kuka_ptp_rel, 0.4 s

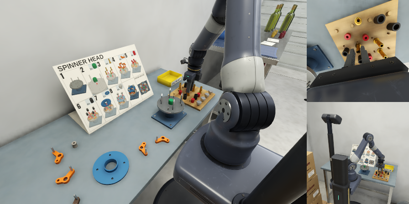R joints 44 39 99 1 41 -45, 360 -288 854, 2 -1 -100, 1 -100 1, 20. Torso joints 492. Base. Camera 43 424 1314, 51 -62 -60, -76 -65 3

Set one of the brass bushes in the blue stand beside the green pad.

PTP_REL {A1 0.03, A2 0.30, A3 -0.05, A4 -0.01, A5 -0.13, A6 -0.02}
GRIP(0.0)
